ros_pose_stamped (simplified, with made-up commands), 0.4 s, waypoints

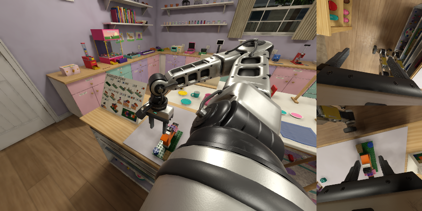R 256 -346 204, 0 0 -100, 100 3 0, 53. L 351 395 377, 0 0 -100, 0 -100 0, 110. Base. Head -58 36. Camera 86 -74 560, 43 -69 -59, -85 -53 0
right_pose: {position: {x: 0.2557, y: -0.3462, z: 0.2041}, orientation: {x: -0.696, y: -0.718, z: -0.001, w: 0.000}}
right_gripper: {position: 0.0528}
left_pose: {position: {x: 0.3510, y: 0.3950, z: 0.3775}, orientation: {x: -1.000, y: 0.000, z: -0.001, w: 0.000}}
left_gripper: {position: 0.1100}
base: {forward: 0.0000, left: 0.0000, turn_left: 0.000}
head: {pan: -1.014, tilt: 0.627}

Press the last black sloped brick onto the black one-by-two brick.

right_pose: {position: {x: 0.2794, y: -0.2723, z: 0.2098}, orientation: {x: -0.698, y: -0.716, z: -0.001, w: 0.003}}
right_gripper: {position: 0.1097}
left_pose: {position: {x: 0.3513, y: 0.3948, z: 0.3770}, orientation: {x: -1.000, y: 0.000, z: 0.000, w: 0.000}}
base: {forward: 0.0002, left: 0.0000, turn_left: 0.000}
head: {pan: -1.012, tilt: 0.627}
